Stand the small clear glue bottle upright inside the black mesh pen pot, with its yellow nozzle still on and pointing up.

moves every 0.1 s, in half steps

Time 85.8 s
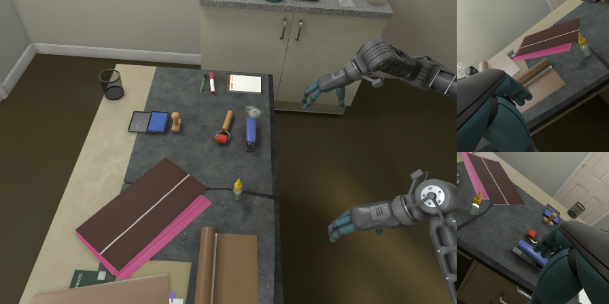C551 R585692458500600501400500506096t515488623i521606624m504606625r487607622e678687498 L587695349499600499600501495096t515512623i521394624m504394625r487393622e633673262

hold
B505500500
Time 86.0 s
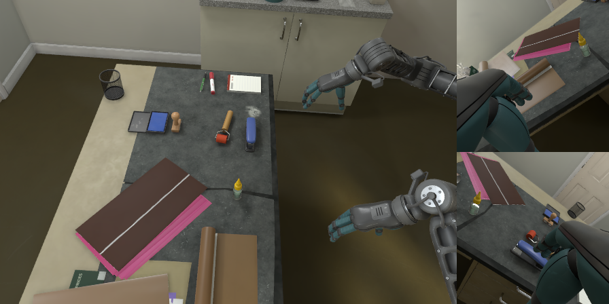C551 R585692458500600501400500506096t515488623i521606624m504606625r487607622e678687498 L587695349499600499600501495096t515512623i521394624m504394625r487393622e633673262

B518500500
B533500500
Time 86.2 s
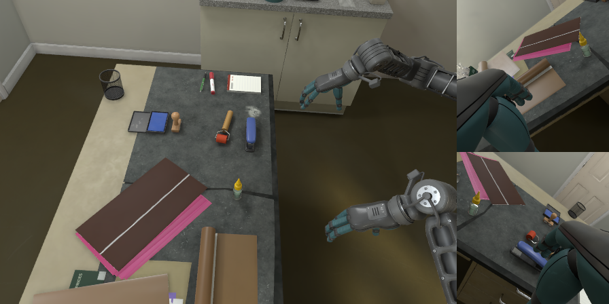C551 R582692458500600501400500506096t515488623i521606624m504606625r487607622e675687498 L584696349500600499600500495096t515512623i521394624m504394625r487393622e630673262

B540500500
B535500500
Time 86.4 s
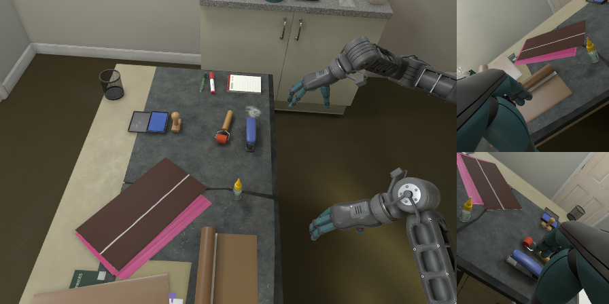C551 R571691459499600501400499506096t515488623i521606624m504606625r487607622e667687499 L573695350499600499600501495096t515512623i521394624m504394625r487393622e622673262

B520500500
hold
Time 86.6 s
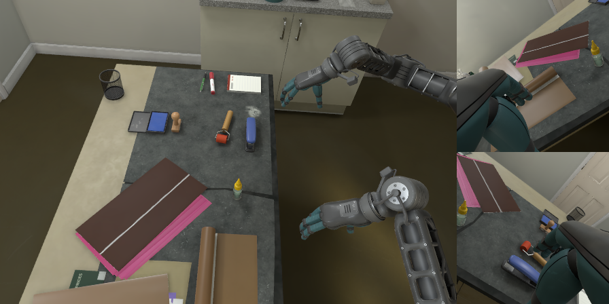C551 R567691459500600501400499506096t515488623i521606624m504606625r487607622e661687499 L569695350499600499600501495096t515512623i521394624m504394625r487393622e616673262

hold
hold
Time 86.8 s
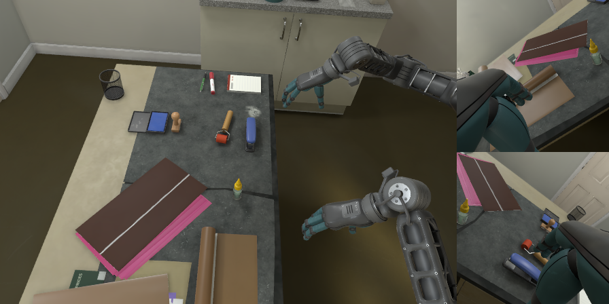C551 R569692459500600501400500506096t515488623i521606624m504606625r487607622e661687499 L571695350499600499600501495096t515512623i521394624m504394625r487393622e616673262

hold
hold
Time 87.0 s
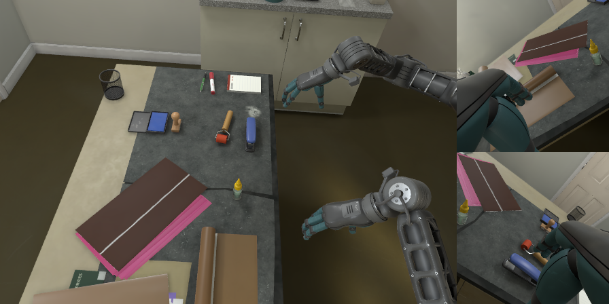C551 R569692459500600501400500506096t515488623i521606624m504606625r487607622e662687499 L571695350499600499600501495096t515512623i521394624m504394625r487393622e617673262

hold
hold
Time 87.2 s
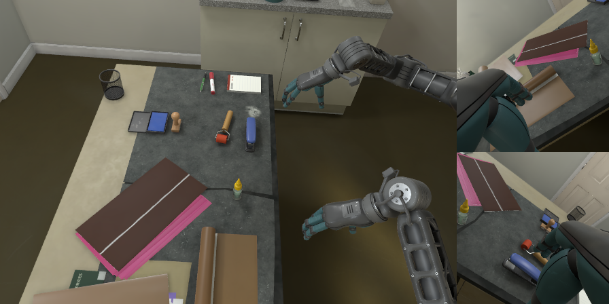C551 R569692459500600501400500506096t515488623i521606624m504606625r487607622e662687499 L571695350499600499600501495096t515512623i521394624m504394625r487393622e617673262

Rm500497500
Ri498500500m500480498r500487501
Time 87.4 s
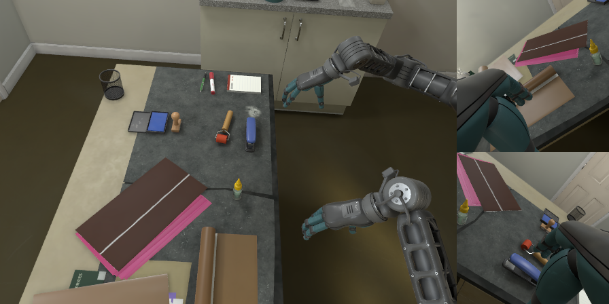C551 R569692459500600501400500506096t515488623i521606624m504604625r487606622e662687499 L571695350499600499600501495096t515512623i521394624m504394625r487393622e617673262

Ri496500500m501453483r500460494
Ri495500500m502445459r502440468
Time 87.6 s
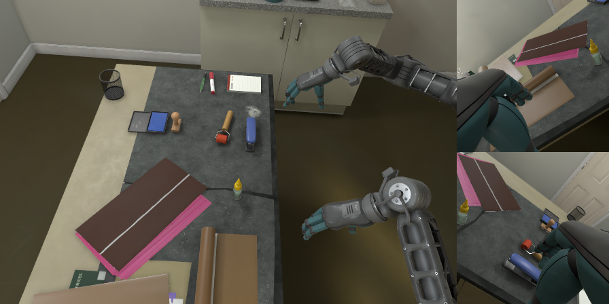C551 R569692459500600501400500506084t515488623i518605624m505568615r487575619e661687499 L571695350499600499600501495096t515512623i521394624m504394625r487393622e617673262

Rm502463455r503451451
Ri498500500m501487469r503478455
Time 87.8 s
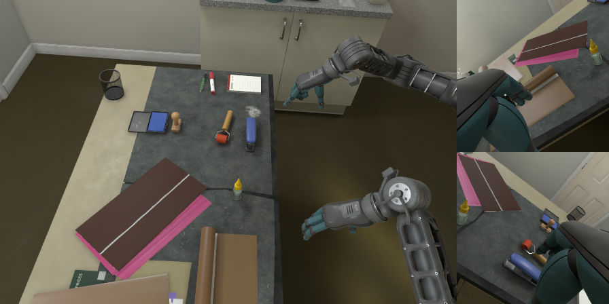C551 R569692459500600501400500506072t515488623i516604624m506544581r490541581e661687499 L571695350499600499600501495096t515512623i521394624m504394625r487393622e617673262

hold
hold
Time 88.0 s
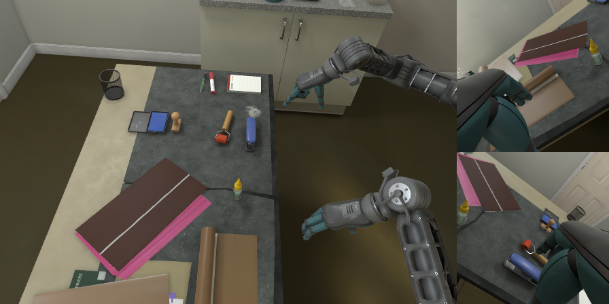C551 R569692459500600501400500506072t515488623i515605624m506544575r490540568e661687499 L571695350499600499600501495096t515512623i521394624m504394625r487393622e617673262

R484504486500498500500t500502501i500498501r500501497
R468510467500494500500t500512501i500489501
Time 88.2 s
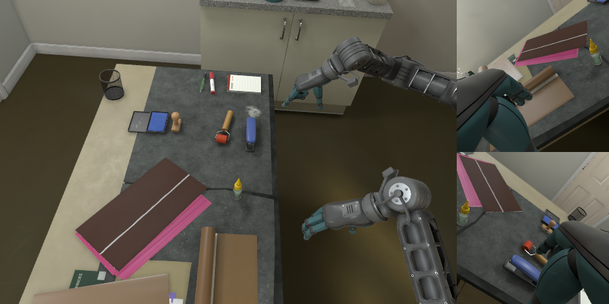C551 R567692457500600501400500504070t515489623i515604624m506544575r490540566e660687498 L571695350499600499600501495096t515512623i521394624m504394625r487393622e617673262

R450516449500490500500i500488501
R441520440500490500500t500513501i500487500
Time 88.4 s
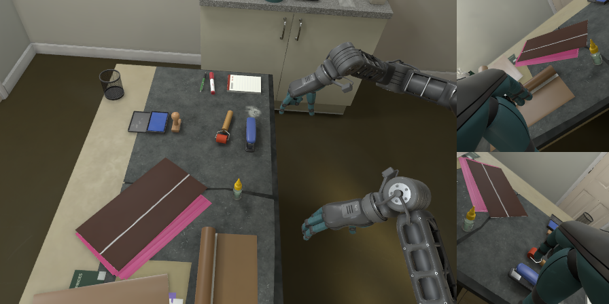C551 R561694451500600501400500501054t515499626i515593625m506544575r490541566e654689495 L571695350499600499600501495096t515512623i521394624m504394625r487393622e617673262

R436524437500488500500i500488500
R434526435500488500500t500506499i500487500
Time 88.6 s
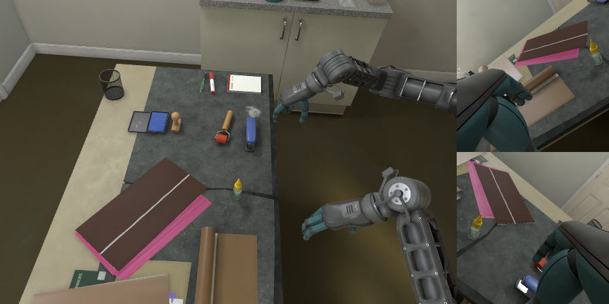C551 R554697444500600501400500496046t515504625i515585625m506544575r490541566e647691489 L571695350499600499600501495096t515512623i521394624m504394625r487393622e617673262

R434526435500488502500t500509499i500489500
R436528435500488502500t500510500i500495500
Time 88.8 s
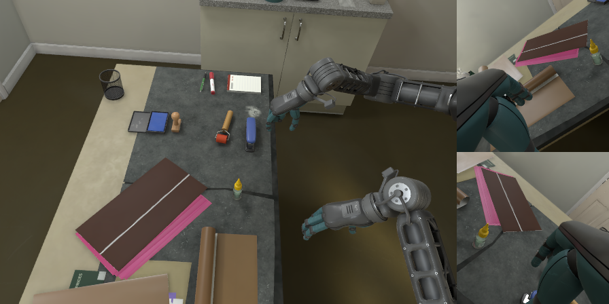C551 R547700437500600501400500492037t515510624i515578625m506544575r490541566e641693483 L571695350499600499600501495096t515512623i521394624m504394625r487393622e617673262

R436530437498488500500t500510500i500497500
R436532437498488500500t500505500i500491499m500500499
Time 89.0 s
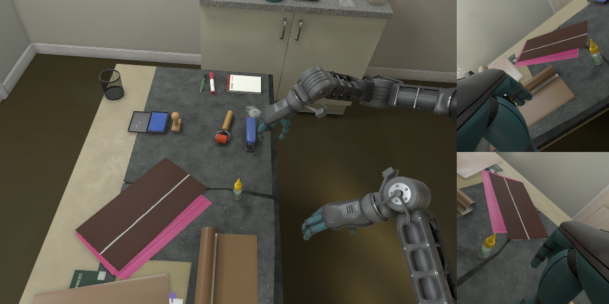C551 R540703430501600500401501487030t515515625i515577625m506544574r490541566e636693477 L571695350499600499600501495096t515512623i521394624m504394625r487393622e617673262

R438532437500488502500t500501500i500499500m501500500
R438536439500490502500t500506499i500493499m500500499
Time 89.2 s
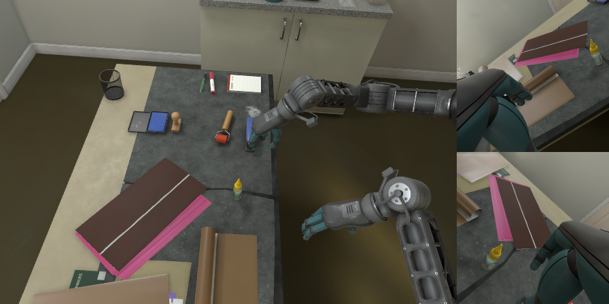C551 R534707423500600500402500483028t515516625i515574625m506544574r490541566e631694471 L571695350499600499600501495096t515512623i521394624m504394625r487393622e617673262

R439538441500490502500t500501500i500503501m500500501
R441540442500488502500
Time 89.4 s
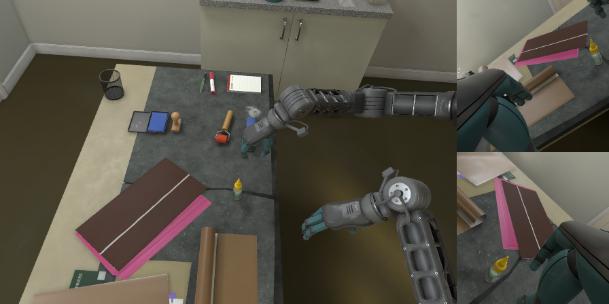C551 R527711417500600501402500479025t515518624i516574625m506544574r490541566e626694464 L571695350499600499600501495096t515512623i521394624m504394625r487393622e617673262

R450538447498490502500
R459536456498492500500
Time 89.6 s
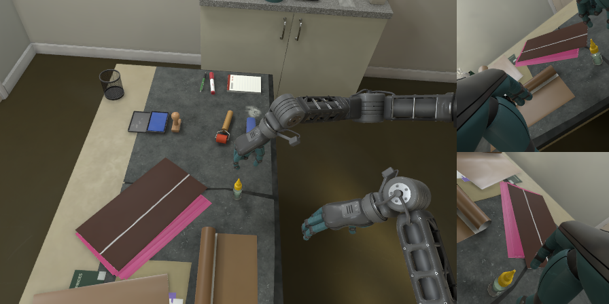C551 R522715411500600500403500475027t515517625i516576626m506544575r490541566e623693458 L571695350499600499600501495096t515512623i521394624m504394625r487393622e617673262

R468528469500494500500
R477520478500494502500
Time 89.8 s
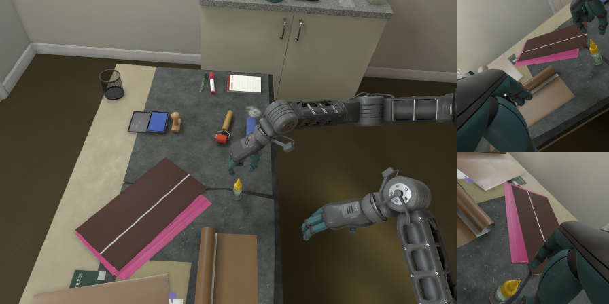C551 R519718408501600500404501473028t515517625i516576626m506544575r490541566e621692454 L571695350499600499600501495096t515512623i521394624m504394625r487393622e617673262

R489510489
hold
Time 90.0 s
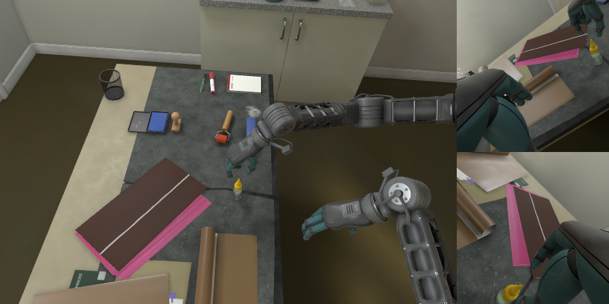C551 R518719407500600500404500472028t515517625i516576626m506544575r490541566e620692452 L571695350499600499600501495096t515512623i521394624m504394625r487393622e617673262

hold
R498518500t500506500i500494500
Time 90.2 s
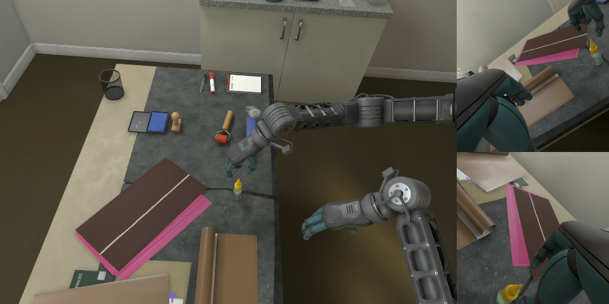C551 R518719408500600500404500472027t515518625i516576626m506544575r490541566e621692452 L571695350499600499600501495096t515512623i521394624m504394625r487393622e617673262

R496534498
R498544498t500505500i500493500
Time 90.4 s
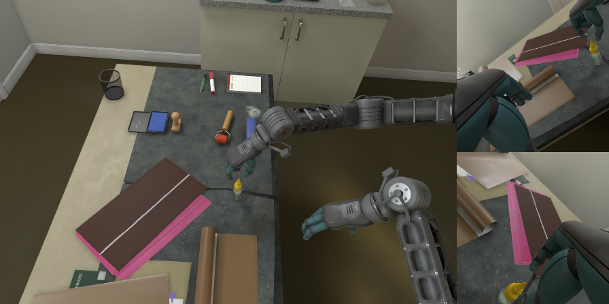C551 R517723407500600500404500472020t515522625i516571626m506544575r490541566e621693452 L571695350499600499600501495096t515512623i521394624m504394625r487393622e617673262

R498544498t500505500i500493500
R498536500t500504500i500493500
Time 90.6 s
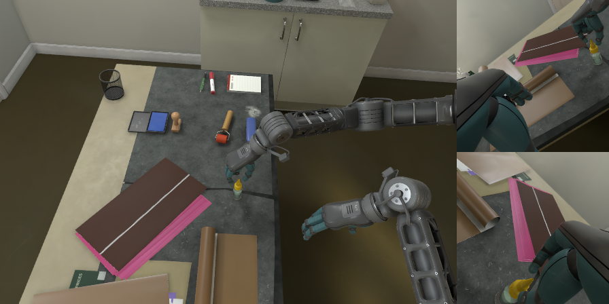C551 R517728407500600500404500472016t515525625i516567626m506544575r490541566e622695451 L571695350499600499600501495096t515512623i521394624m504394625r487393622e617673262

R500524500t500505500i500493500
R500516500t500505500i500493500
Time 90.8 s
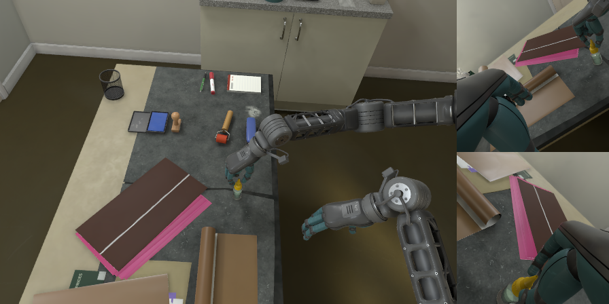C551 R517730407500600500404500472011t515527625i516562626m506544575r490541566e622696451 L571695350499600499600501495096t515512623i521394624m504394625r487393622e617673262

R500510500t499505500i500492500
Rt500505500i501492500
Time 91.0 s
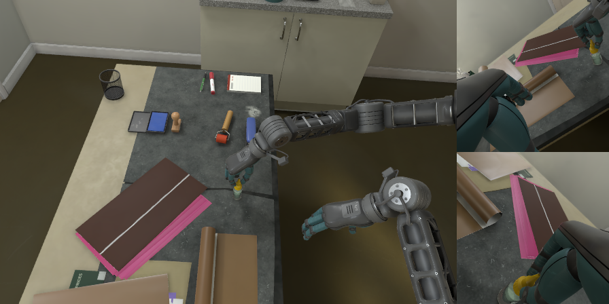C551 R517731407500600500404500472006t515530625i516558627m506544575r490541566e622697451 L571695350499600499600501495096t515512623i521394624m504394625r487393622e617673262

Rt500505500i501492499
Rt500504499i501493498m500500499
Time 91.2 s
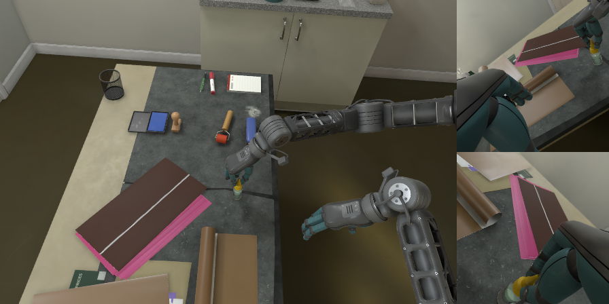C551 R517731407500600500404500472005t515530625i516556627m506544575r490541566e622697451 L571695350499600499600501495096t515512623i521394624m504394625r487393622e617673262

R502502500t501509497i502490496m500500497r500500498
Rt502515495i503486494r500500497
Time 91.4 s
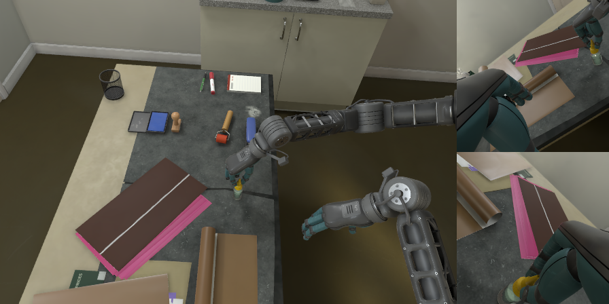C551 R517731407500600500404500472004t515531625i517556626m506544573r490541565e622697451 L571695350499600499600501495096t515512623i521394624m504394625r487393622e617673262

Rm500500497r500500497
Rm500500497r500500497
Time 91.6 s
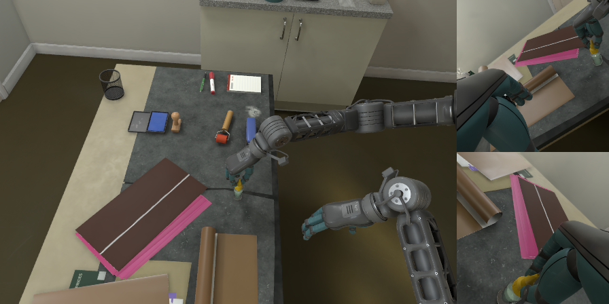C551 R517731407500600500404500472004t515531624i518556626m506544571r490541563e622697451 L571695350499600499600501495096t515512623i521394624m504394625r487393622e617673262

Rt501513496i501486495m500500497r500500497
R500498500m500500497r500500497
